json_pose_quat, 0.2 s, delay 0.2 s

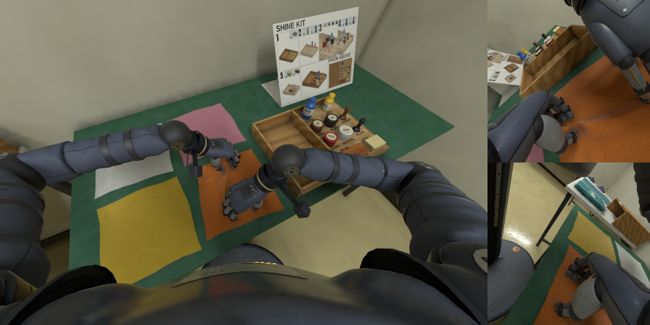R 270 -14 16, -1 2 -100, -33 94 2, 49, tips 15 13 125, 21 77 125, 4 77 125, -12 78 122, -28 79 109. L 429 40 14, 0 -2 -100, -33 94 -2, 20, tips 15 -32 123, 21 -66 124, 4 -68 125, -12 -64 122, -27 -66 109. Base. Head -3 57. Camera 119 -3 525, 54 -3 -84, -5 -100 0
{"right": {"position": [0.270, -0.014, 0.016], "rotation": [0.003, 0.169, -0.986, -0.009], "gripper": 0.049, "thumb": [0.015, 0.013, 0.125], "index": [0.021, 0.077, 0.125], "middle": [0.004, 0.077, 0.125], "ring": [-0.012, 0.078, 0.122], "little": [-0.028, 0.079, 0.109]}, "left": {"position": [0.429, 0.040, 0.014], "rotation": [0.001, -0.167, 0.986, -0.009], "gripper": 0.020, "thumb": [0.015, -0.032, 0.123], "index": [0.021, -0.066, 0.124], "middle": [0.004, -0.068, 0.125], "ring": [-0.012, -0.064, 0.122], "little": [-0.027, -0.066, 0.109]}, "base": [0.000, 0.000, 0.000], "head": [-0.051, 1.002]}

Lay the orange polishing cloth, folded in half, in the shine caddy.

{"right": {"position": [0.271, -0.015, 0.013], "rotation": [0.003, 0.169, -0.986, -0.010], "gripper": 0.048, "thumb": [0.014, 0.014, 0.125], "index": [0.021, 0.078, 0.125], "little": [-0.028, 0.080, 0.109]}, "left": {"position": [0.429, 0.040, 0.013], "gripper": 0.007, "thumb": [0.016, -0.044, 0.119], "index": [0.021, -0.058, 0.123], "middle": [0.004, -0.063, 0.124], "ring": [-0.012, -0.061, 0.122], "little": [-0.027, -0.063, 0.109]}, "head": [-0.053, 0.999]}
